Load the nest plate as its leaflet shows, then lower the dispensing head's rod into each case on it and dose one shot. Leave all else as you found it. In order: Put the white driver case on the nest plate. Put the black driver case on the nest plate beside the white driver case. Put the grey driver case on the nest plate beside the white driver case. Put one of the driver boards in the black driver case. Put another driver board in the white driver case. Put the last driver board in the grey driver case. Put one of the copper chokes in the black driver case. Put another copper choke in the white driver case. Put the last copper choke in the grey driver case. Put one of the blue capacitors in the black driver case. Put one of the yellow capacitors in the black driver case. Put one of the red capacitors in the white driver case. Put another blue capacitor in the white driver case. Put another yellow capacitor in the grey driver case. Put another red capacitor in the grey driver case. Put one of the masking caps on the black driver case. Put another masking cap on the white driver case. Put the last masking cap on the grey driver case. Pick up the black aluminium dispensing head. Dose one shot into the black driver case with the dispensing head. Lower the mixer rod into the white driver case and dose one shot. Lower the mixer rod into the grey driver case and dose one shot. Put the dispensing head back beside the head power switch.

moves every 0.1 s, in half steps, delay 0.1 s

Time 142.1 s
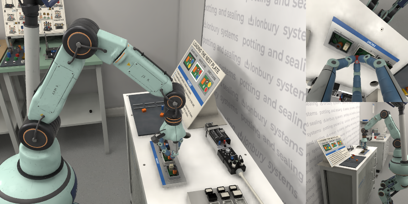C532 R520690474500600500477500597008t500488646i511506647m490506647e449577475

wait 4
R500502500
R500506500
R499508502
R499510502
R500510500
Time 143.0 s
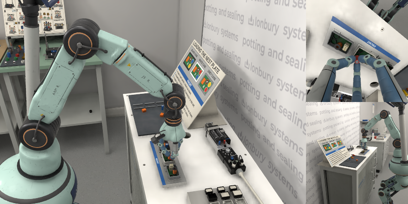C532 R520691474500600500477500597008t500488646i511506647m490506647e449577475

R500508500501500498500
R500508500
R498508499
R500508500i494498497
R500506500
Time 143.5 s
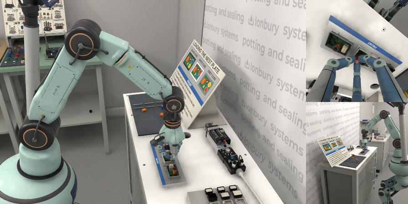C532 R519694474501600500477500597008t500488646i511506647m490506647e450578475

R500506500
hold
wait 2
Rt500502499i497499499m503498499
Rt500499500i499500500m501500500
Rt500498500i502501500m498501500
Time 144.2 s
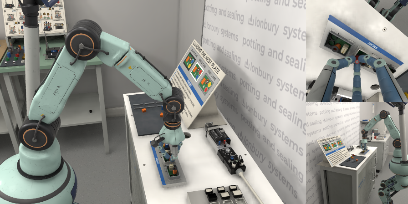C532 R519694474501600500477500597008t500488646i511506647m490506647e451578475

Rt500496500i504502500m496502500
hold
hold
Rm497502501
Rm497502501
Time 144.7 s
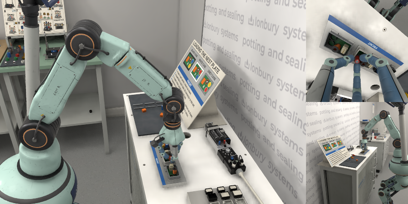C532 R519695474501600500477500597016t500483647i515508647m487507646e451578475

R502490501m497502501
R502472501m497502501
R500460514
R496458538i500501500
R497468553500508500500m501500500
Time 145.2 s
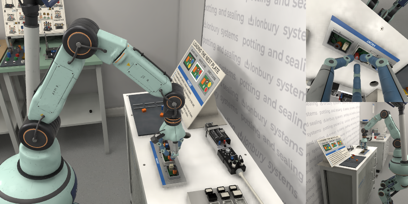C532 R520689475501600500477500597018t500483647i515508647m484509647e448577475

R497482553502522501500t500499500m501500500
R497494553502532501500
R497498560500538500500
R496498572500538500500
R494500582502538501500
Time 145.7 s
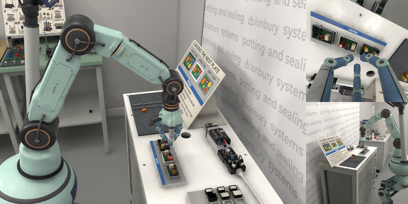C532 R518685492501600500502500600019t500482647i515509647m485509647e446576480

R492500588502538501500
R494500589500538500500
R494500589500538500500
R494500589502538501500
R494500589502538501500
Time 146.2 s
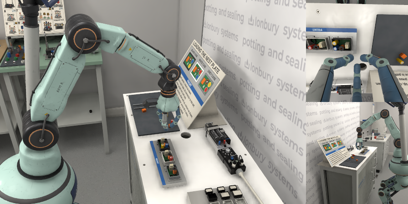C532 R517685514501600499534500594019t500482647i515509647m485509647e447577486

R494500589502538501500
R494500589502538501500
R493502591500538500500
R494502589500538500500
R495500585503538499500
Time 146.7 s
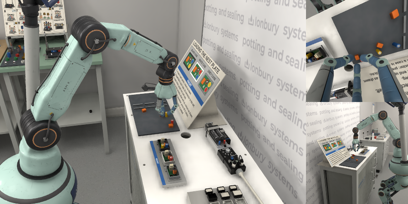C532 R515685538500600499565501576019t500482647i515509647m485509647e451582496

R495500573503538499500
R496502557500538500500
R498504544500536500500
R499504535502532501500
R498506537503522499500
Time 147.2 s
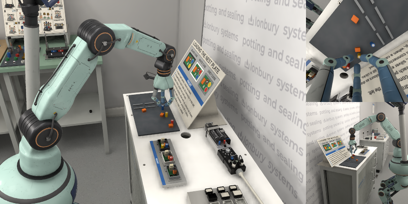C532 R514685556500600499587501549019t500482647i515509647m485509647e454587505

R495514554500510500500
R496520557
R497528541500500500500
R500524519
hold
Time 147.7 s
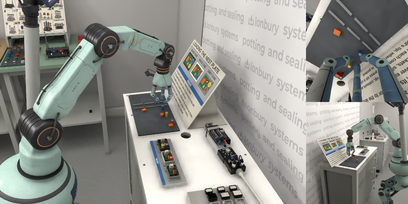C532 R513689568499600499592501540019t500482647i515509647m485509647e456593512

R499502502
hold
hold
hold
R499508502t500494500i506503500m494503500
R498518503
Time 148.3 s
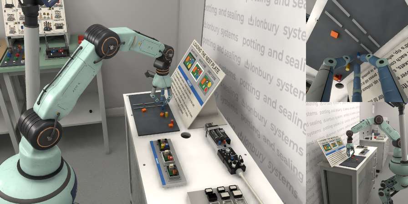C532 R513691569500600500592500540019t500482647i515509647m485509647e457594513

R499524502t500495500
R500524500
R500522500
R500516500
R500508500
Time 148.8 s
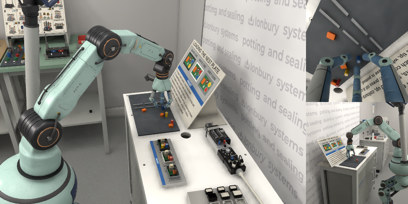C532 R513696570499600500592501540032t500476647i521512647m479512647e458596514

hold
hold
Rt500505500i495497500m505497500
hold
Rt500505500i495497500m505497500
Rt500505500i494497499m505497499
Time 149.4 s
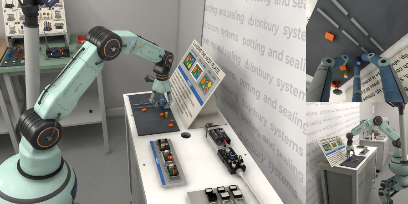C532 R513698570500600500592501540025t500480647i518510647m482510647e458596514

Rt500505500i494497499m505497499
Rt500505500i495497500m505497500
Rt500505500i496497500
Rt500505500i500500499m500501500
Rt500505500i500501499m499501499
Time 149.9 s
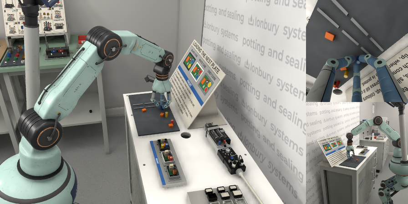C532 R513697570500600500592500540011t500487647i512506647m487507647e458596514

Rt500505500
Rt500505500
Rt500501499i498499499m502499499
Rt500503498i494496497m507496497
Rt500502498
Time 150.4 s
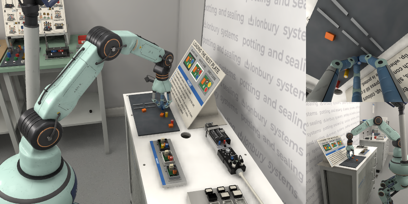C532 R513697570500600500592500540009t500493647i513508647m486508647e458596514

hold
Ri494498498m506498498
R500498500
R500482500
R499462497
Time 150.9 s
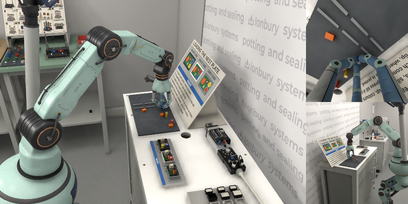C532 R513697570499600500592501540007t500493646i512506646m487507646e458596514

R499446483
R501440462
R502454432
R500474405
R501488393500498500500
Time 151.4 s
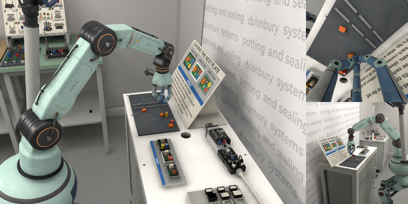C532 R513685561500600500592500540007t500493646i512506646m487507646e454589507

R503496390
R503500390
R501500388
R500500390499498502500
R500500390
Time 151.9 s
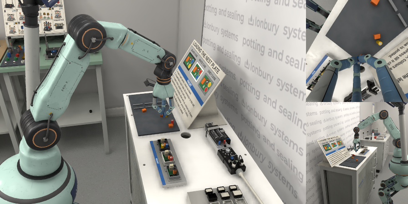C532 R513683532500600501591500541007t500493646i512506646m487507646e448579492

R502500391
R503500392
R502500391
R502500391
R502502391498498499500
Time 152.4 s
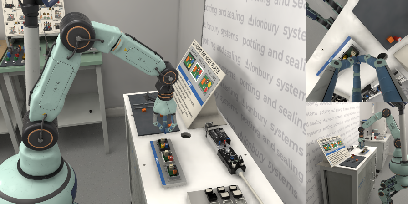C532 R514684502499600501591500541007t500493646i512506646m487507646e443575481

R502506391
R502512406
R503520423
R502528453
R501530479
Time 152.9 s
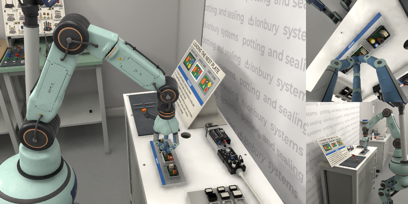C532 R514686475500600501591500542007t500493646i512506646m487507646e443574475

R499520494
R500508500
Rt500502499i493499497m507498497
hold
hold
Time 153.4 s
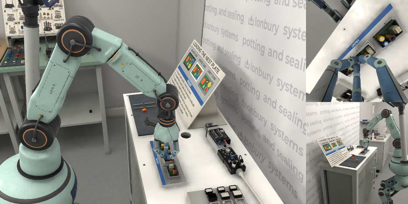C532 R514690473500600500591500542007t500493646i511506646m487507646e445575474

Ri494498497
hold
hold
hold
R499504502
R499508502501500498500
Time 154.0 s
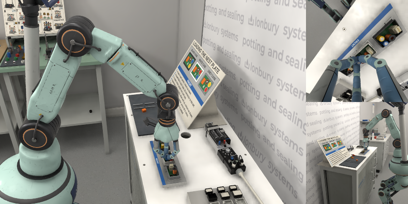C532 R514690473500600500591500542007t500493646i511506646m487507646e445575474

R499508502
R497508501501500498500
R497508501501500498500
R499508502501500498500
R500508500
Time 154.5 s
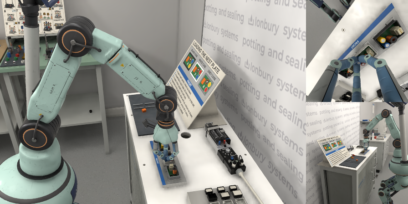C532 R514693473501600501591499542007t500493646i511506646m487507646e446575474

R500506500
R500506500t500501499
R500506500
hold
hold
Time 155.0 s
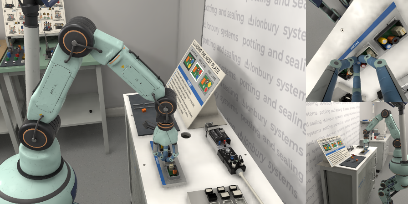C532 R514694473502600501591498542007t500492646i511506646m487507646e447576474

hold
Rt500501500i497499499m504499499
Rt500501500i499500500m501500500
Rt500498500i502501500m498501500
Rt500495500i503502500m496502500
Rt500489500i506504500m493504500
